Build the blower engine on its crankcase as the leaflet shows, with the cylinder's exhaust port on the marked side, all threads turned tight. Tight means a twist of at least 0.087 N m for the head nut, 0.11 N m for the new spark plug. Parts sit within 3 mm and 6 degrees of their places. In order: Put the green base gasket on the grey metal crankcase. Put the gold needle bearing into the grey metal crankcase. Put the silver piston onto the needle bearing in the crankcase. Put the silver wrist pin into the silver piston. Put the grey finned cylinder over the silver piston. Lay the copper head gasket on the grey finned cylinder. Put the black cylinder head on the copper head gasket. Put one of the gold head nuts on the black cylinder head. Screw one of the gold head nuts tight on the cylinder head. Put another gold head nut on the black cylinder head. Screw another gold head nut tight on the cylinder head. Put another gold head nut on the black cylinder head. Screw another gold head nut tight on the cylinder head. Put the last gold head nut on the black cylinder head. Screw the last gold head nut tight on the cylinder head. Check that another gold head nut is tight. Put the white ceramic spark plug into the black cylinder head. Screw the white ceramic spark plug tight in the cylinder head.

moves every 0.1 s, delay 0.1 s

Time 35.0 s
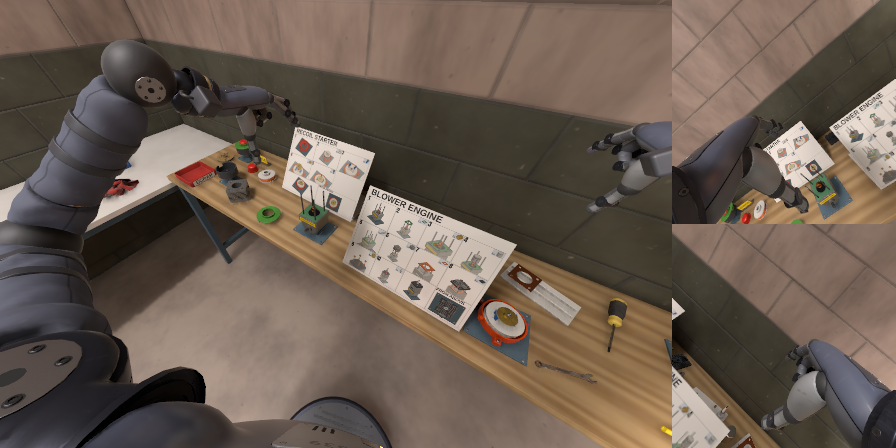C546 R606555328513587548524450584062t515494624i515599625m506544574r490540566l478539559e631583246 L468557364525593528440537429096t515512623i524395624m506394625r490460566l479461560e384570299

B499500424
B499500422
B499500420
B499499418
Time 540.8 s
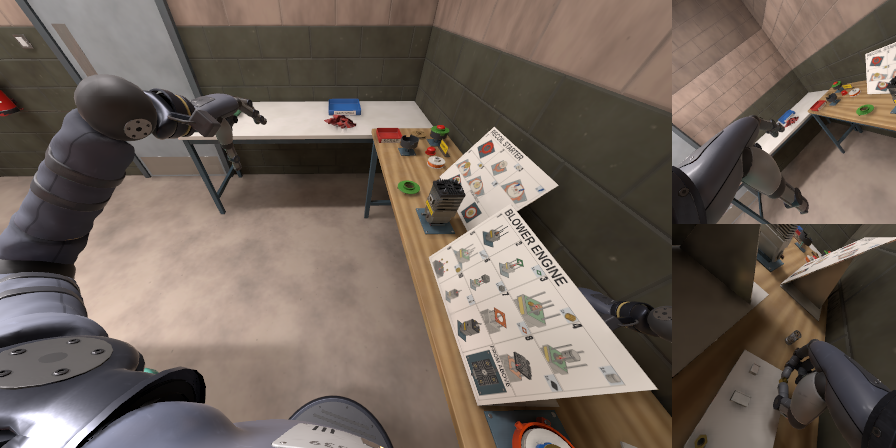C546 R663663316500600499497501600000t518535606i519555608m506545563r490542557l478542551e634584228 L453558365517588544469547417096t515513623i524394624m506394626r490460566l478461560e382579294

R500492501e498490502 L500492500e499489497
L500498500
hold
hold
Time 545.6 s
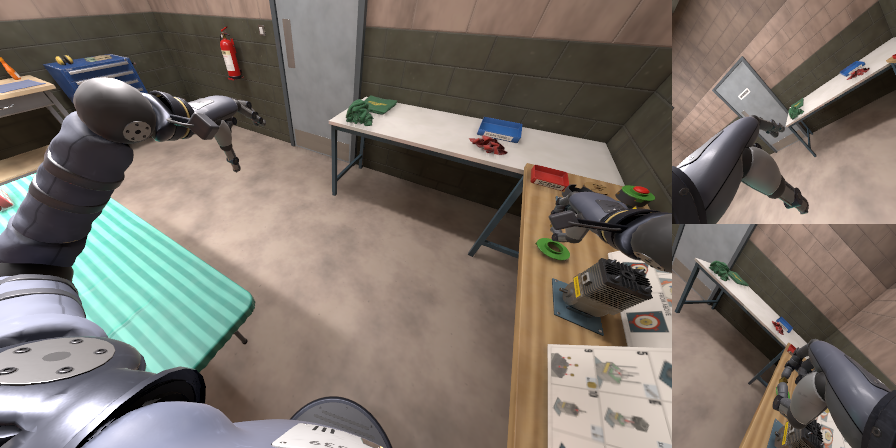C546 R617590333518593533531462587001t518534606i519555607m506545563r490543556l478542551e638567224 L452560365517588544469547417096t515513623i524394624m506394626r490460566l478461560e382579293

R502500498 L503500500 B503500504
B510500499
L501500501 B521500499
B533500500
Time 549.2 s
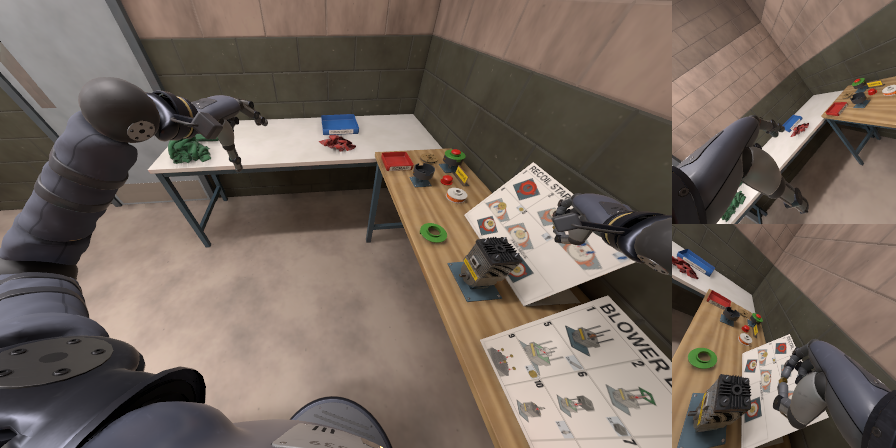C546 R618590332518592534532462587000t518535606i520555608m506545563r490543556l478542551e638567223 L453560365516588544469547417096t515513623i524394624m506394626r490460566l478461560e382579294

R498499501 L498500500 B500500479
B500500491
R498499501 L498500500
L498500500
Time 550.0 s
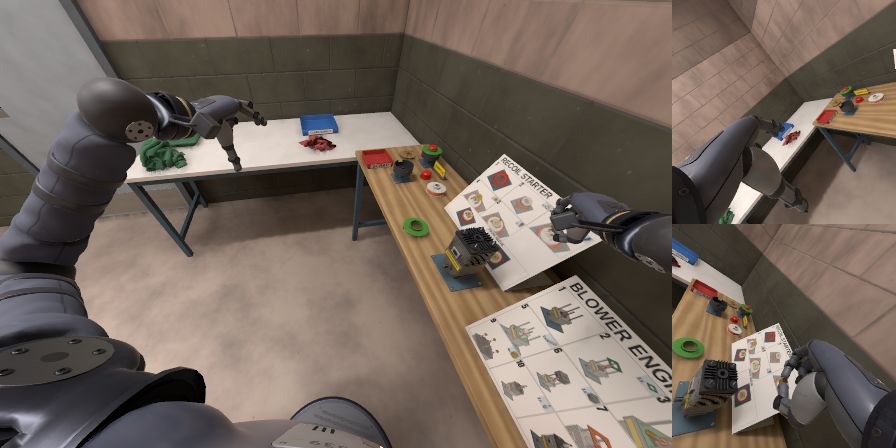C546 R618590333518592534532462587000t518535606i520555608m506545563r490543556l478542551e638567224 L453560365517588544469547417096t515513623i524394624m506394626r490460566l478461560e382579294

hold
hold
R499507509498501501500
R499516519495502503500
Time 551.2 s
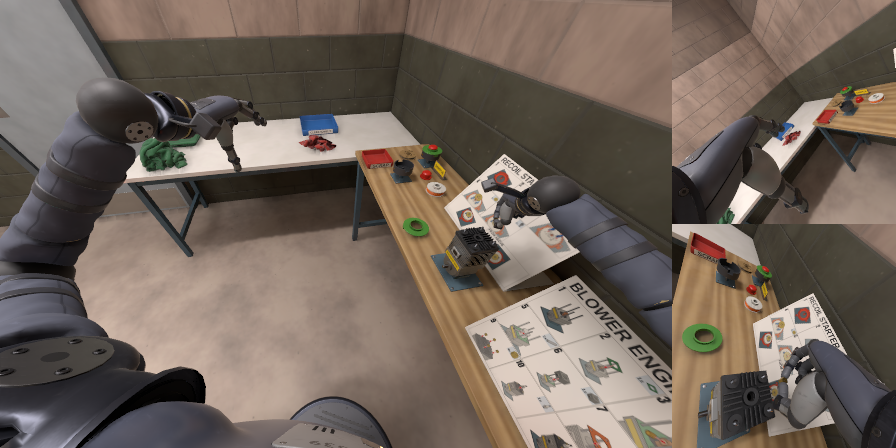C546 R615620365502600503547496588000t518535606i520555608m506545563r490543556l478542551e623581261 L453560365517588544469547417096t515513623i524394624m506394626r490460566l478461560e382579293

R501520511
R501518504
R500510501500500500500
hold
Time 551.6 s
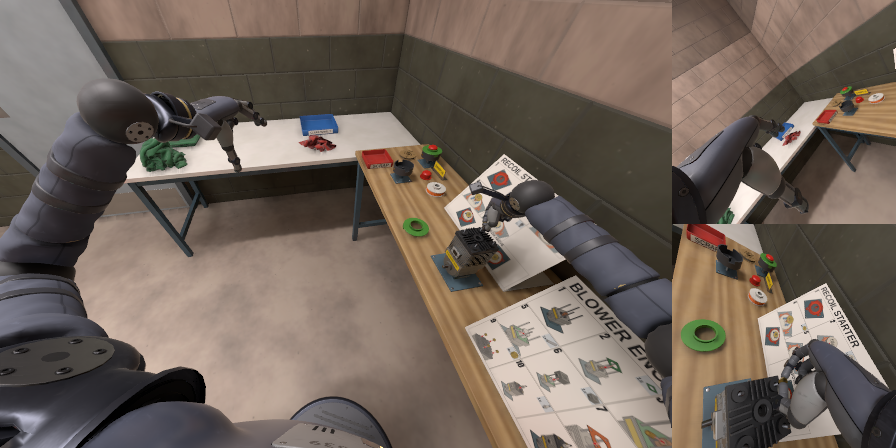C546 R615629369500600500549500587000t518535606i520555608m506545563r490543556l478542551e618583268 L453560365517588544469547417096t515513623i524394624m506394626r490460566l478461560e382579293

hold
hold
hold
hold
R501500499
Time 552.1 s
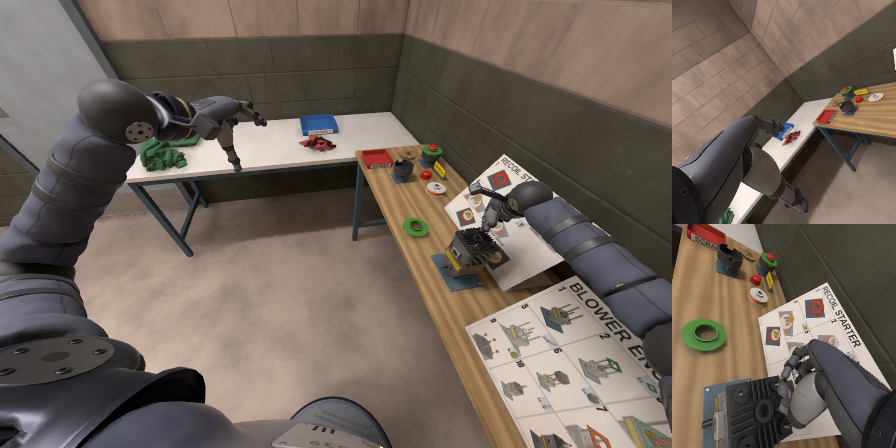C546 R615629369500600500549500587000t518535606i520555608m506545563r490543556l478542551e618583268 L453560365517588544469547417096t515513623i524394624m506394626r490460566l478461560e382579293

hold
hold
hold
R501504500
R502507500500501500500
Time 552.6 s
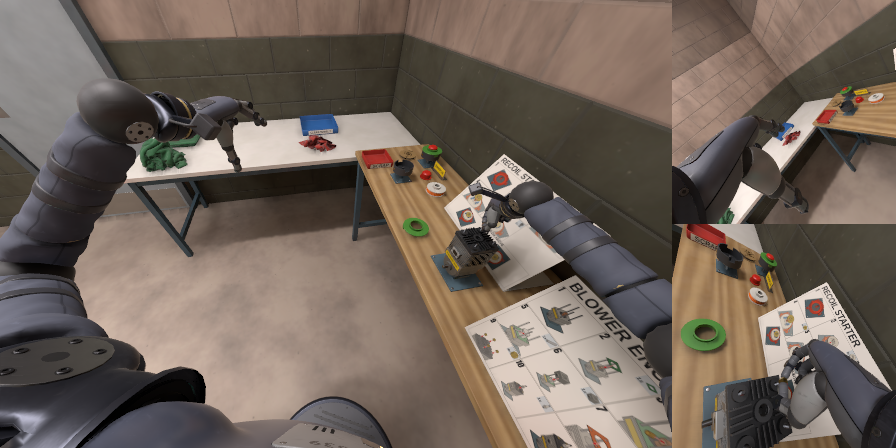C546 R615629369500600500549500587000t518535606i520555608m506545563r490543556l478542551e618583268 L453560365517588544469547417096t515513623i524394624m506394626r490460566l478461560e382579293

R502507500
R501506500
R500505500
R500504500
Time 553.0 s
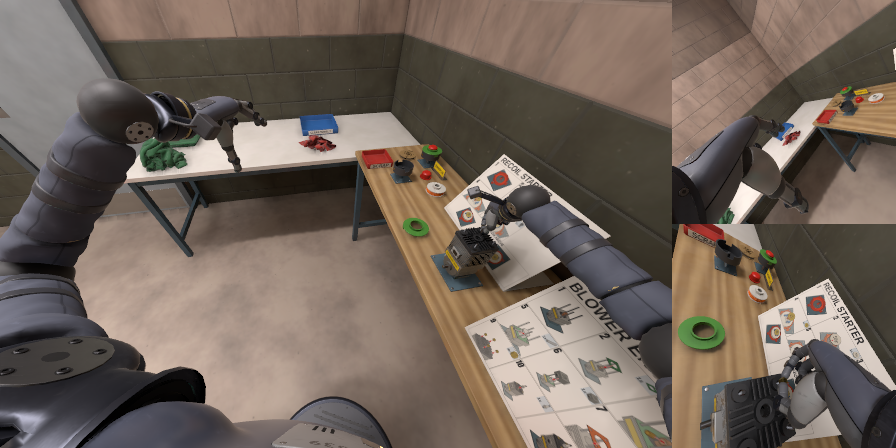C546 R616632369500600500549500587000t518535606i520555608m506545563r490543556l478542551e617585268 L453560365517588544469547417096t515513623i524394624m506394626r490460566l478461560e382579293

hold
R500501500
hold
hold
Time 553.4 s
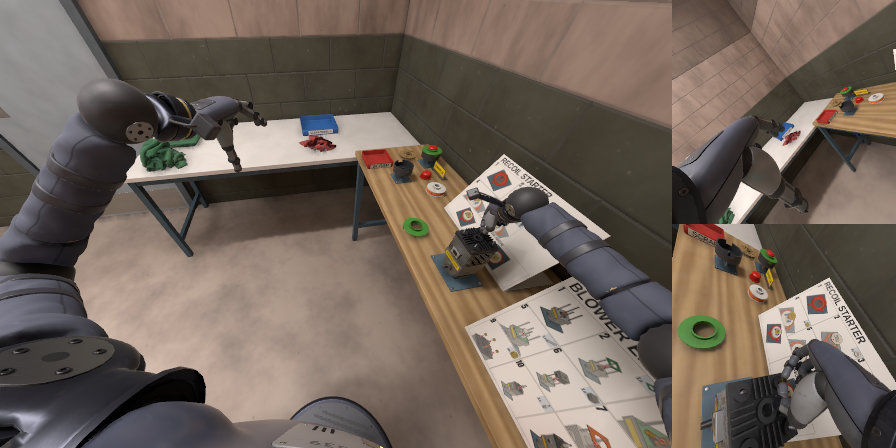C546 R616633369500600500549500587001t518534606i520555608m506545563r490543556l478542551e617585268 L453560365517588544469547417096t515513623i524394624m506394626r490460566l478461560e382579294

Rm500500501
Rt500500499i500502499m500500502r500500501l500500501
Rt500498500i501505500m500500503r500499502l500499502
Rt498498500i502504500r500499503
Rt495499500i505502501m500500502l501499502
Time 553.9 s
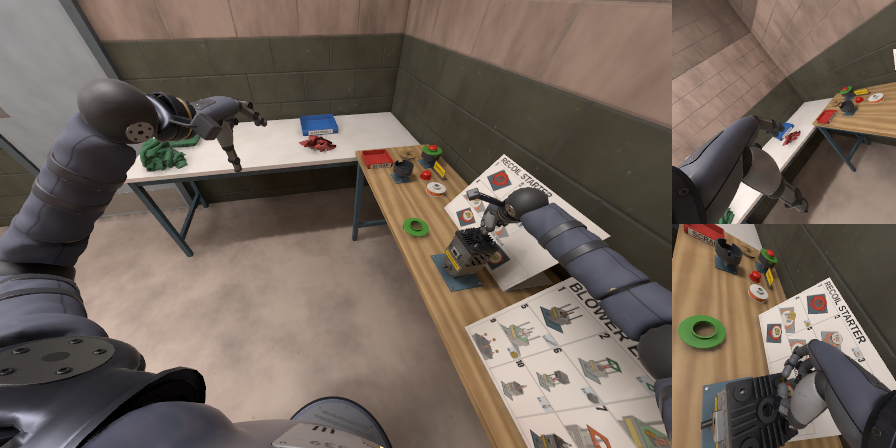C546 R615633369500600500549500587004t518533606i520558607m506545565r490543557l478541552e617585268 L453560365517588544469547417096t515513623i524394624m506394626r490460566l478461560e382579294

Rt493501500i507498500m500500502r500500502l501500502
Rt493502500i506497500r500500502
Rt496503500i502496500m500500502
Rt501505499i499494499l500500501
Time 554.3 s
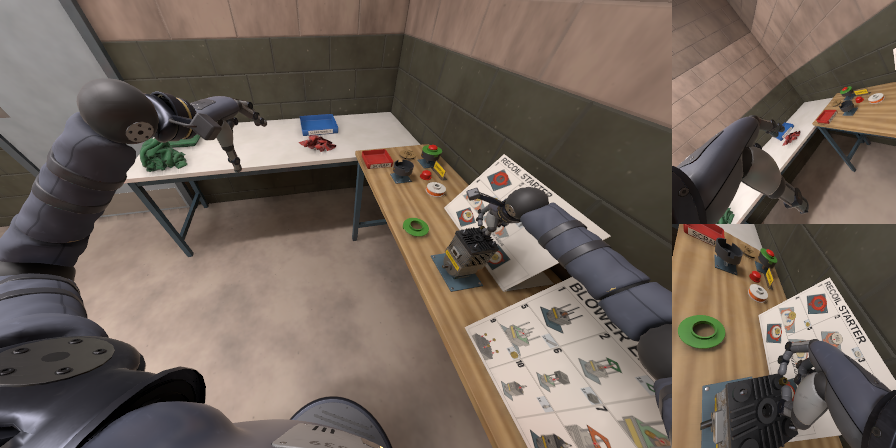C546 R616633369500600500549500587002t510534606i527557607m506545567r490542560l478541554e617585268 L453560365517588544469547417096t515513623i524394624m506394626r490460566l478461560e382579293

Rt505507499i496492498
Rt506506499i496493498r500500501
hold
Ri496496497m500500501
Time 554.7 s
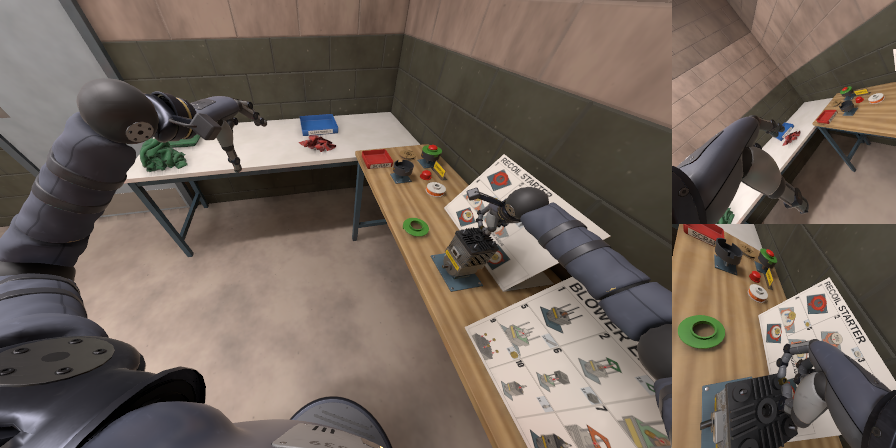C546 R616633369500600500549500587000t512537607i526553608m506545568r490542561l478541555e617585268 L453560365517588544469547417096t515513623i524394624m506394626r490460566l478461560e382579293

Rt505504498
Rt505504497
Rt506504497i497496497l500500501
Rt506505497i497496497
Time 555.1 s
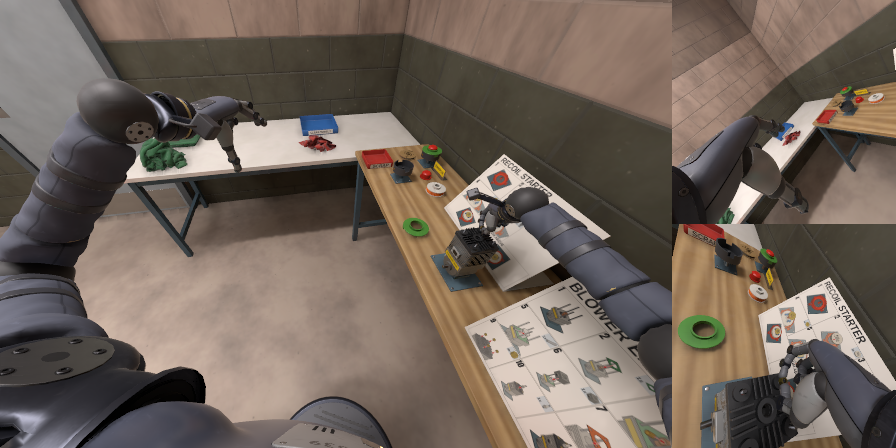C546 R616633369500600500549500587000t514536607i523554608m506545569r490542561l478541555e617585268 L453560365517588544469547417096t515513623i524394624m506394626r490460566l478461560e382579293

Ri497496497
Rt504506497
Rt502500500i498501500
Rt502499499i499503499
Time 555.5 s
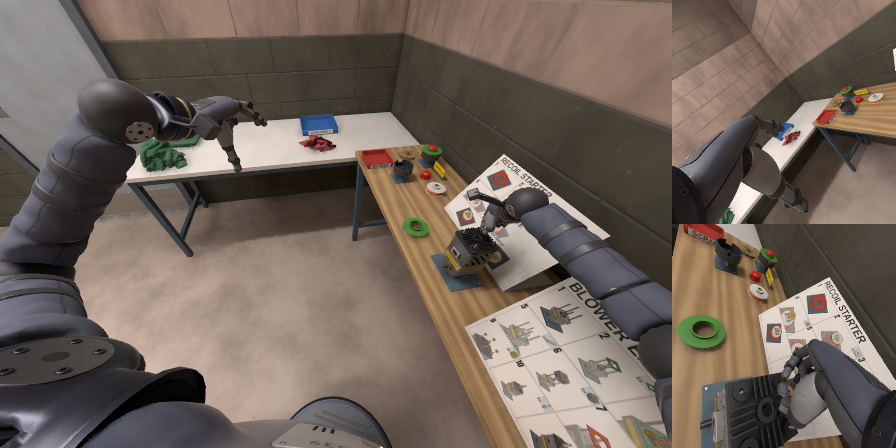C546 R616633369500600500549500587000t518535607i519555608m506545569r490542561l478541556e617585268 L453560365517588544469547417096t515513623i524394624m506394626r490460566l478461560e382579294

Rt502498499i499505500
Rt500498499i500504500
Rt496499500i504502500
Rt492501500i508499500
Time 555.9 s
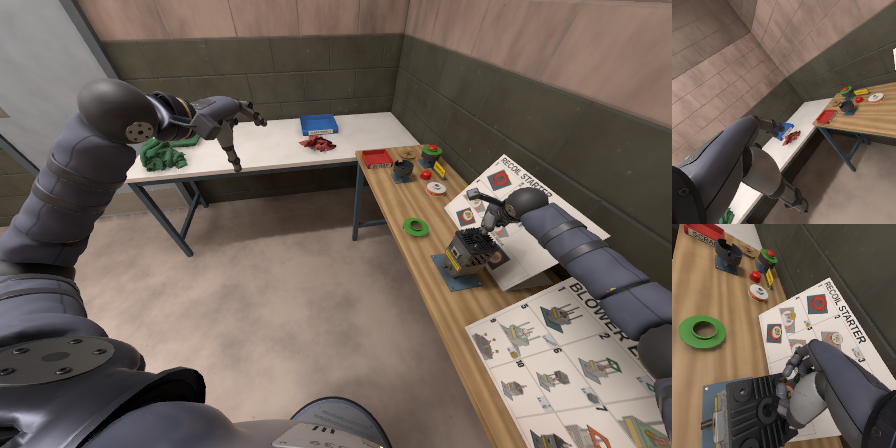C546 R615633369500600500549500587005t519532606i518560608m506545569r490542561l478541556e617585268 L453560365517588544469547417096t515513623i524394624m506394626r490460566l478461560e382579293

Rt491502500i509497500
Rt493503500i505496500
Rt498504500i500495499
Rt503506499i496493498
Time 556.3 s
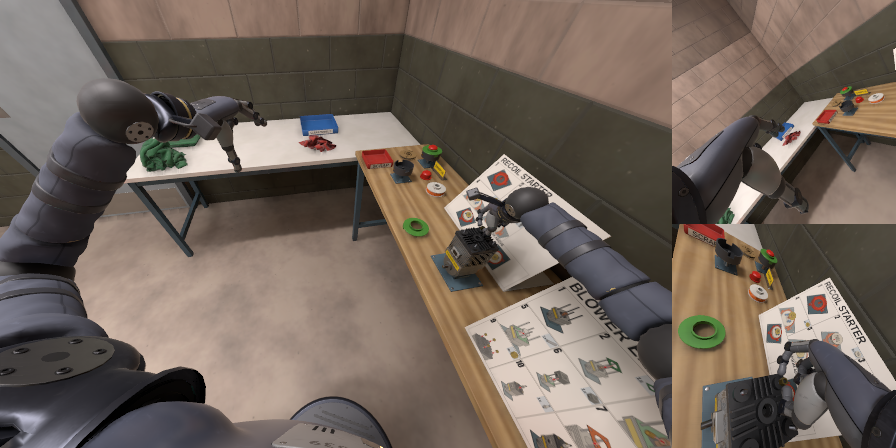C546 R615633369500600500549500587002t509534606i527557608m506545569r490542561l478541556e617585268 L453560365517588544469547417096t515513623i524394624m506394626r490460566l478461560e382579293

Rt505508498i495492497
Rt506505498i497495498
R500500500
Ri497495497
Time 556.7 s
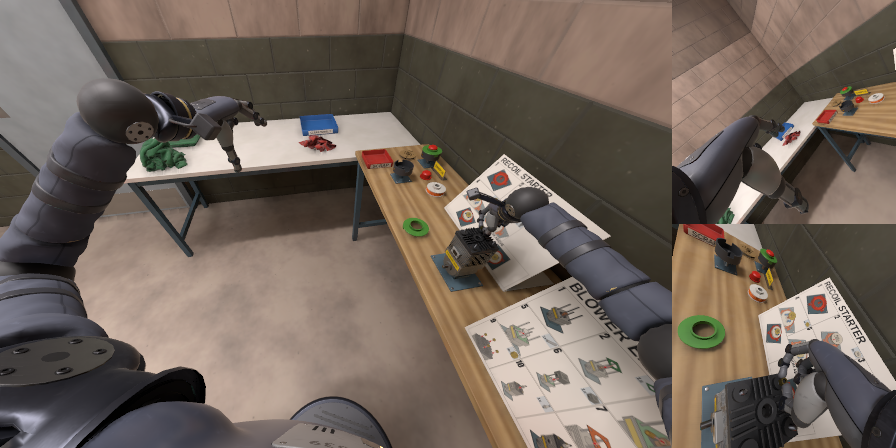C546 R616633369500600500549500587000t512537607i525554608m506545569r490542561l478541556e617585268 L453560365517588544469547417096t515513623i524394624m506394626r490460566l478461560e382579293

Rt506504498
Ri497496497
Rt506505497i497495497
Rt506506497i497495497
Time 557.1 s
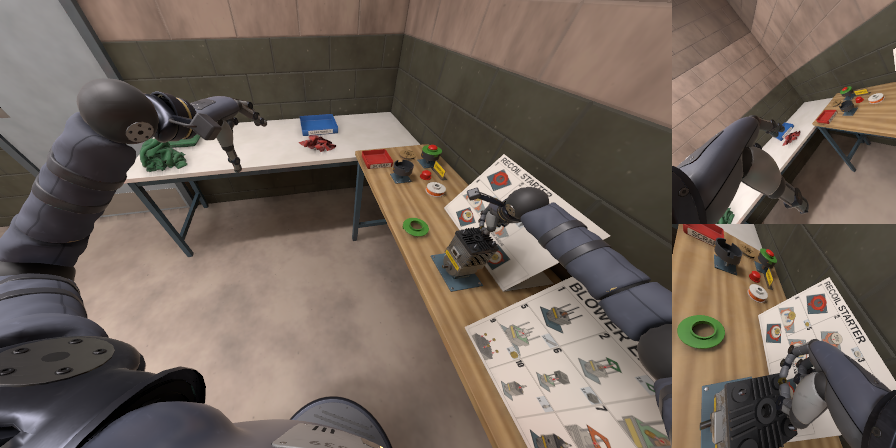C546 R616633369500600500549500587000t515535607i522554608m506545569r490542561l478541556e617585268 L453560365517588544469547417096t515513623i524394624m506394626r490460566l478461560e382579293

hold
Rt504506497
Rt502499499i499502499
Rt502498499i499505499
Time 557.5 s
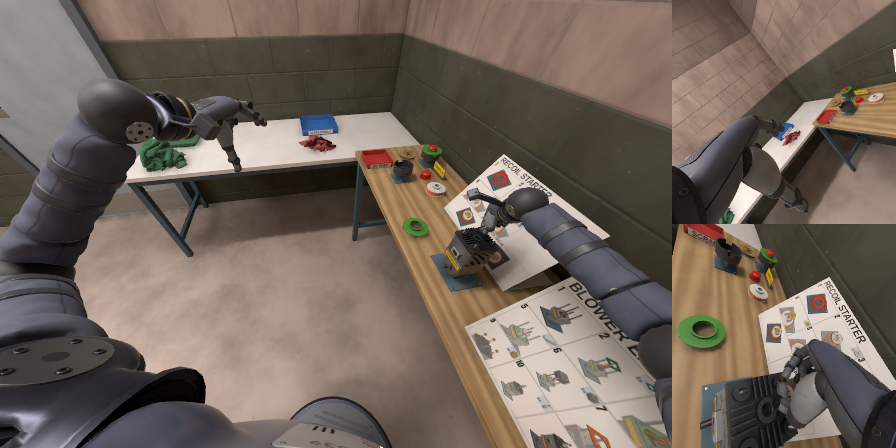C546 R616633369500600500549500587000t519535607i519555608m506545569r490542561l478541556e617585268 L453560365517588544469547417096t515513623i524394624m506394626r490460566l478461560e382579294

Rt501498499
Rt498499499i502503500
Rt493500500i506500500
Rt491501500i509498500
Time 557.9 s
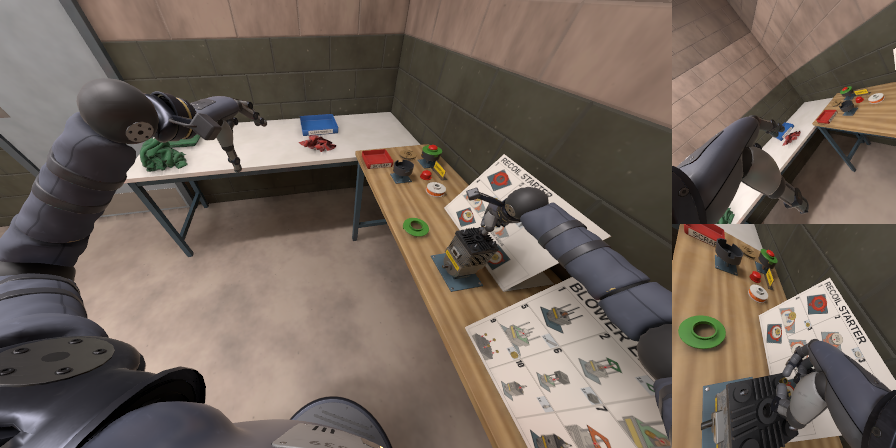C546 R615633369500600500549500587005t518532606i519560607m506545569r490542561l478541556e617585268 L453560365517588544469547417096t515513623i524394624m506394626r490460566l478461560e382579293

Rt491502500i507497500
Rt496503500i503496500
Rt501506499i498494499
Rt505508499i496492498
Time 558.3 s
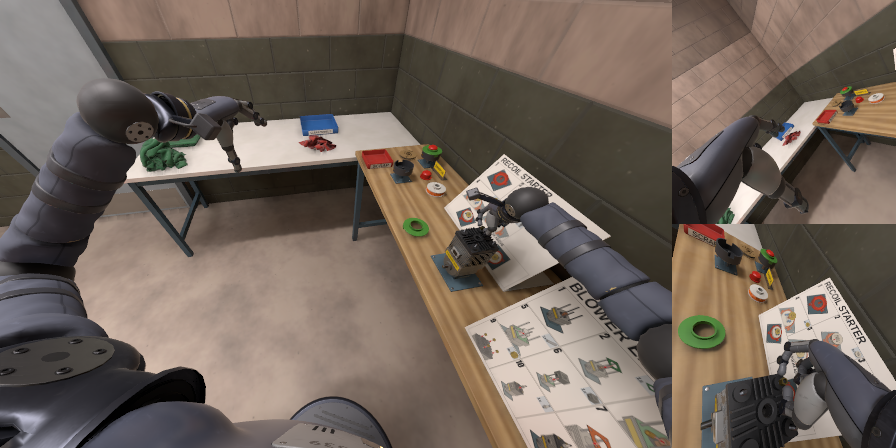C546 R615633369500600500549500587001t509534606i527556607m506545569r490542561l478541556e617585268 L453560365517588544469547417096t515513623i524394624m506394626r490460566l478461560e382579293

Rt506506499i496493498
Ri497495498
Ri496496497
Rt506504497
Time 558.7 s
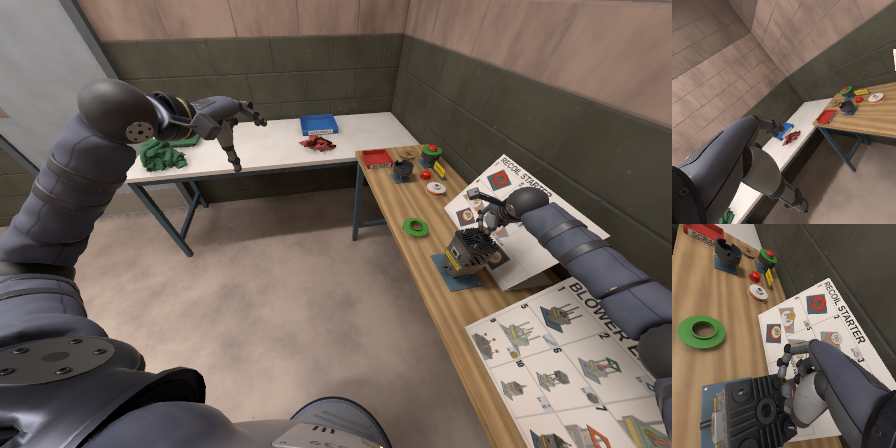C546 R616633369500600500549500587000t512536607i526553608m506545569r490542561l478541556e617585268 L453560365517588544469547417096t515513623i524394624m506394626r490460566l478461560e382579294

Rt506505497i496495497
Rt507505497i497495497
Ri497495497
Rt505506497
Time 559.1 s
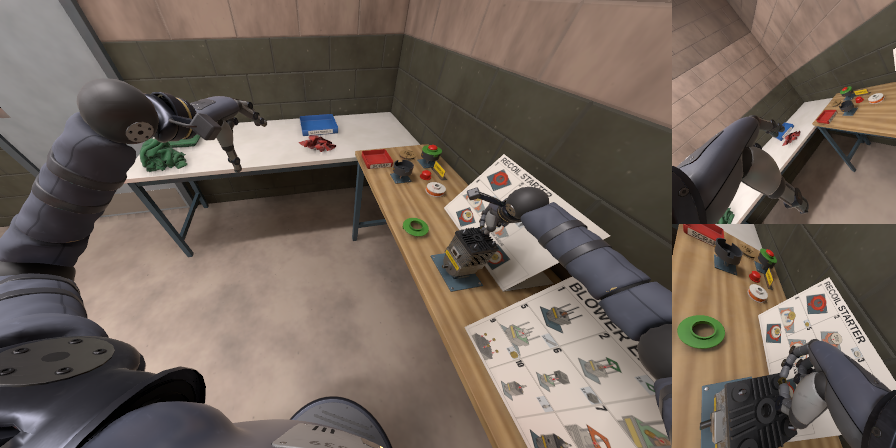C546 R616633369500600500549500587000t516535607i521555608m506545569r490542561l478541556e617585268 L453560365517588544469547417096t515513623i524394624m506394626r490460566l478461560e382579294

Rt504506497
Rt502500499i499501499
Rt502499499i499504499
Rt502498499i499505500
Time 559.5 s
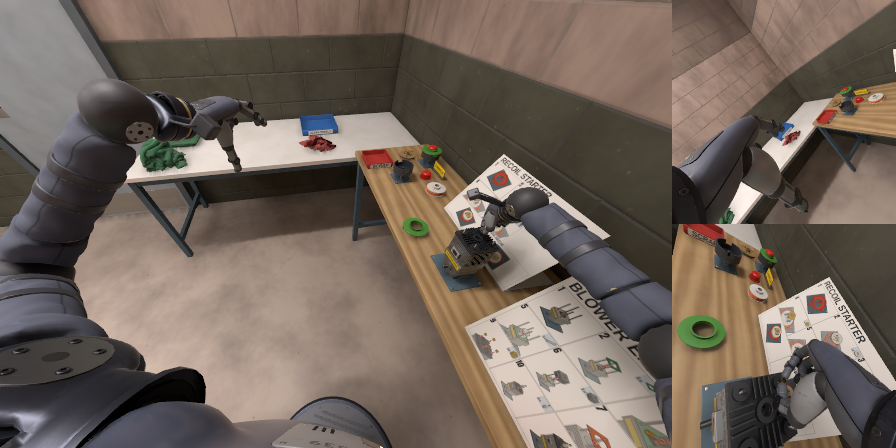C546 R616633369500600500549500587002t519534607i519556608m506545569r490542561l478541556e617585268 L453560365517588544469547417096t515513623i524394624m506394626r490460566l478461560e382579294

Rt500498499i501504500
Rt495499500i504501500
Rt491501500i508499500
Rt490502500i508497500
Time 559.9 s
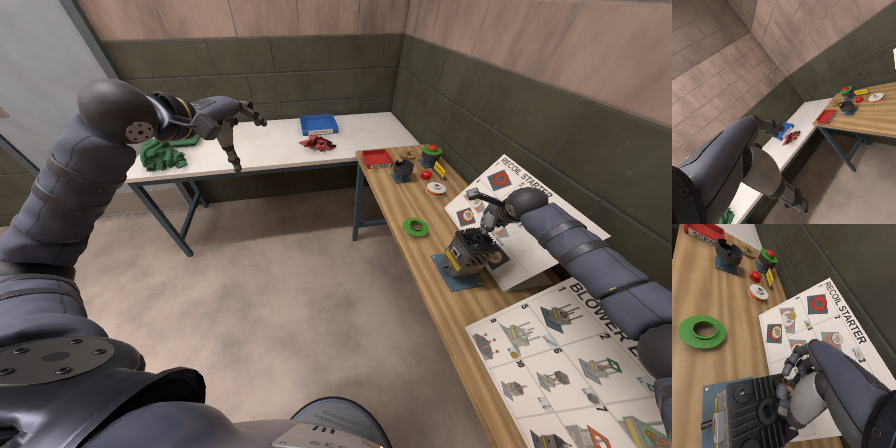C546 R615633369500600500549500587006t517532606i521560608m506545569r490542561l478541556e617585268 L453560365517588544469547417096t515513623i524394624m506394626r490460566l478461560e382579293

Rt494503500i505496500
Rt500505500i500494499
Rt504507499i496492498
Rt505508498i495492497
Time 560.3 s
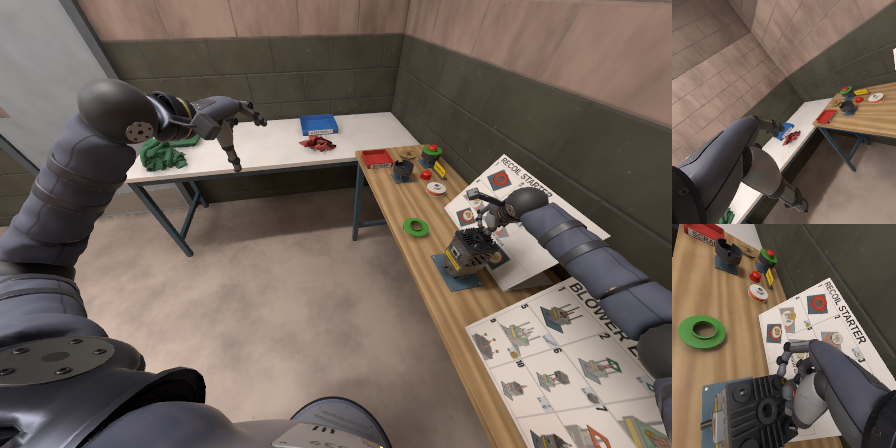C546 R615633369500600500549500587000t510536606i527554607m506545569r490542561l478541556e617585268 L453560365517588544469547417096t515513623i524394624m506394626r490460566l478461560e382579293

Rt505505498i496495498
hold
Rt506504497i497496497
hold
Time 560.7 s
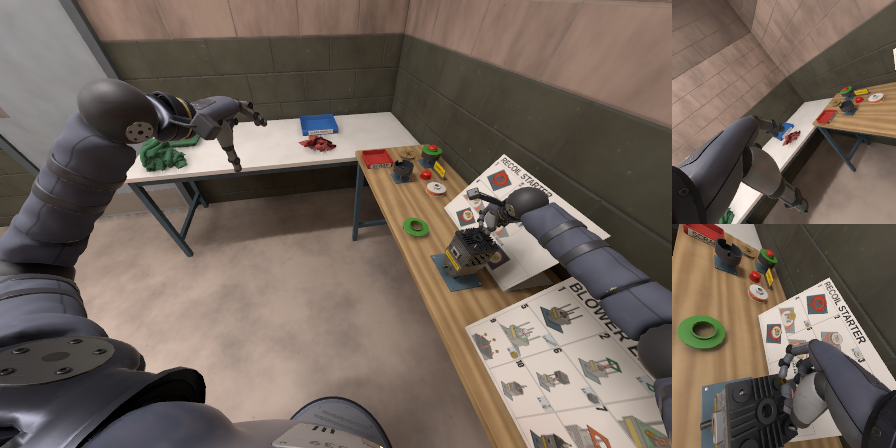C546 R616633369500600500549500587000t512536607i524554608m506545569r490542561l478541556e617585268 L453560365517588544469547417096t515513623i524394624m506394626r490460566l478461560e382579293

Rt506505497i497496497
Rt506506497
Ri497495497
hold
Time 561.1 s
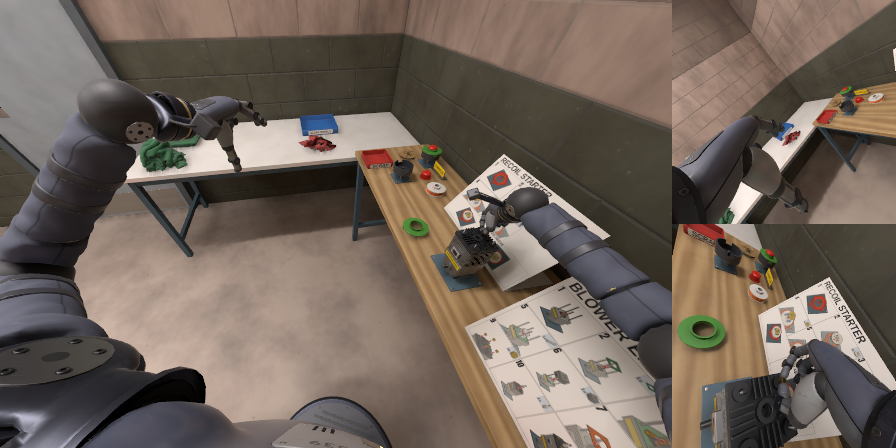C546 R616633369500600500549500587000t517535607i521555608m506545569r490542561l478541556e617585268 L453560365517588544469547417096t515513623i524394624m506394626r490460566l478461560e382579294

Rt504506497
Rt502499499i499502499
Rt502498499i499505500
Rt500498499
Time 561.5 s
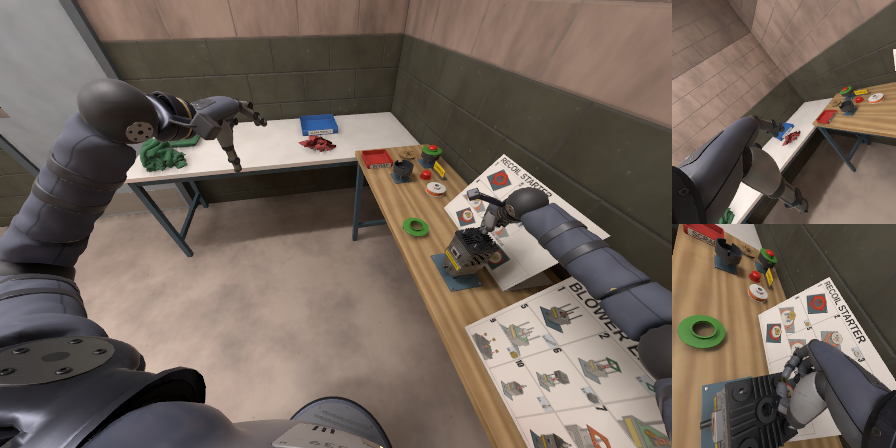C546 R616633369500600500549500587002t519533607i519556607m506545569r490542561l478541556e617585268 L453560365517588544469547417096t515513623i524394624m506394626r490460566l478461560e382579294

Rt497499500i503503500
Rt493500500i507500500
Rt490502500i509497500
hold
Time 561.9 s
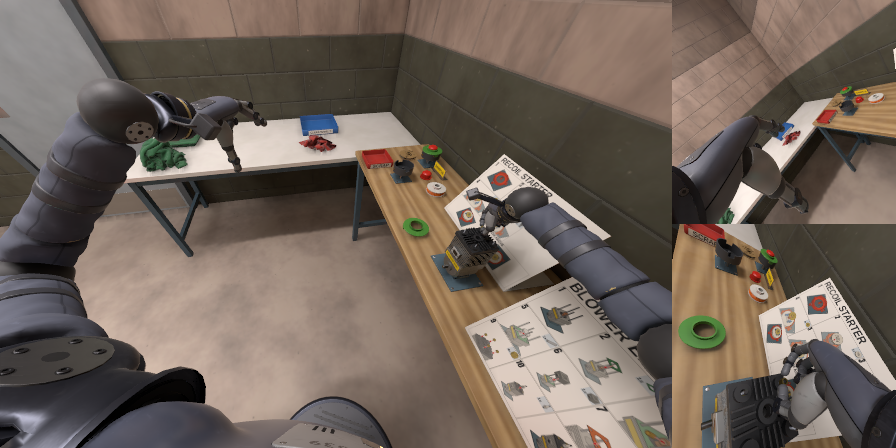C546 R615633369500600500549500587005t515532606i523559608m506545569r490542561l478541556e617585268 L453560365517588544469547417096t515513623i524394624m506394626r490460566l478461560e382579293

Rt497504500i502495499
Rt502506499i497493498
Rt505508498i495492497
Rt505506499
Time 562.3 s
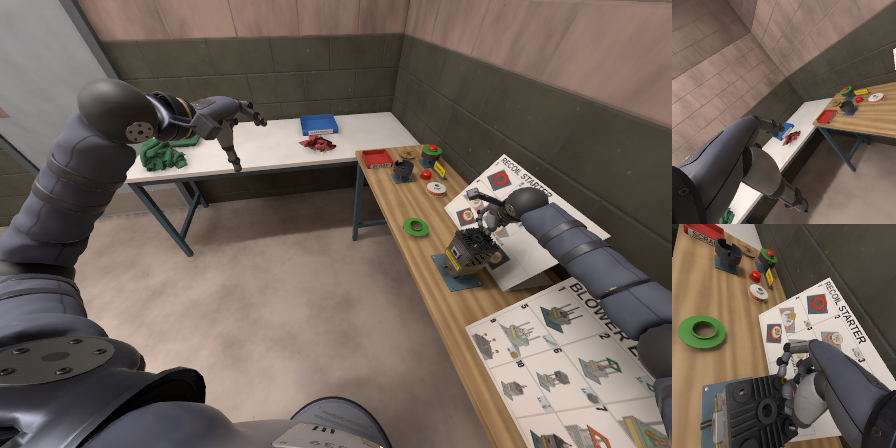C546 R616633369500600500549500587000t510536606i526553607m506545569r490542561l478541556e617585268 L453560365517588544469547417096t515513623i524394624m506394626r490460566l478461560e382579293

hold
Rt506505498
Ri496495497
Rt507505497
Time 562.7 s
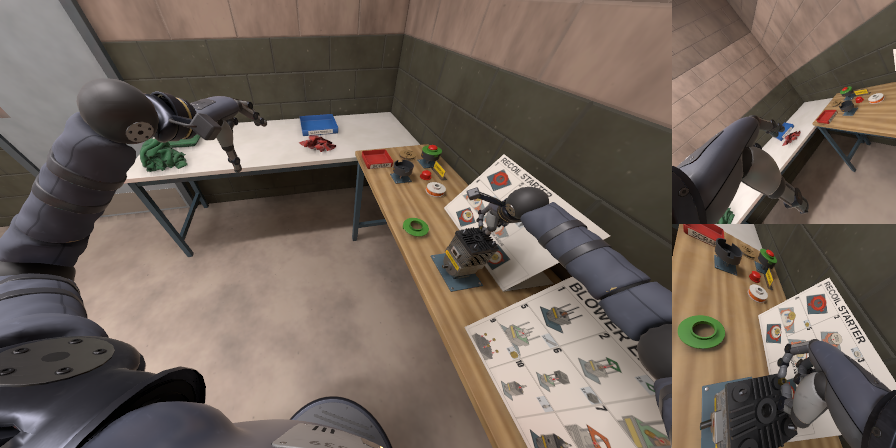C546 R616633369500600500549500587000t512536607i525554608m506545569r490542561l478541556e617585268 L453560365517588544469547417096t515513623i524394624m506394626r490460566l478461560e382579294

Ri496495497
Rt506506496
Ri498495497
Rt504506497
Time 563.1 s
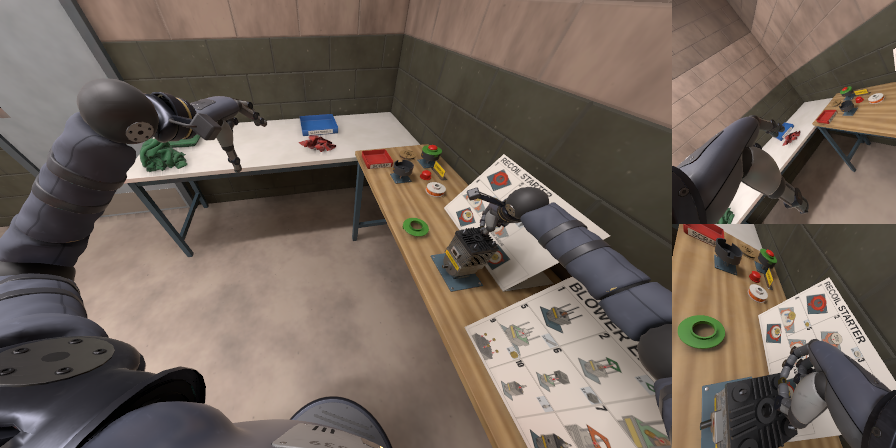C546 R616633369500600500549500587000t517534607i521555608m506545569r490542561l478541556e617585268 L453560365517588544469547417096t515513623i524394624m506394626r490460566l478461560e382579294

Rt502500499i498501499
Rt502499499i498504499
Rt502498499i499505500
Rt499498499i502504500
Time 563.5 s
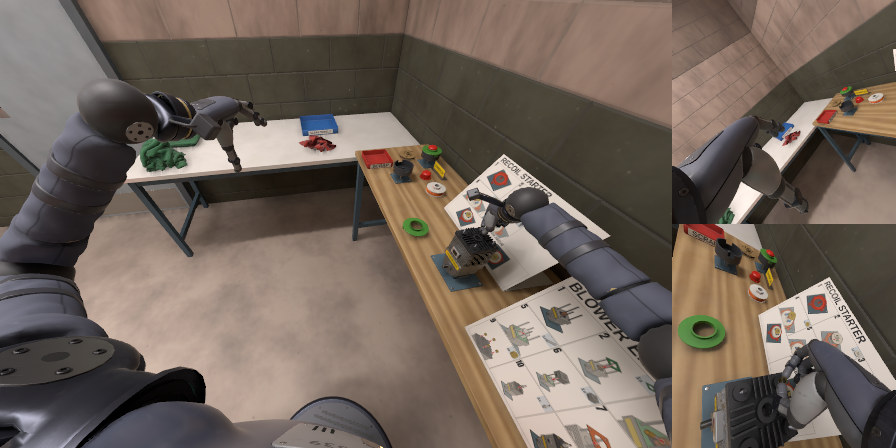C546 R615633369500600500549500587003t519533607i518557607m506545569r490542561l478541556e617585268 L453560365517588544469547417096t515513623i524394624m506394626r490460566l478461560e382579294

Rt494499500i505501500
Rt490501500i508498500
Rt490502500i507497500
Rt495503500i504496500
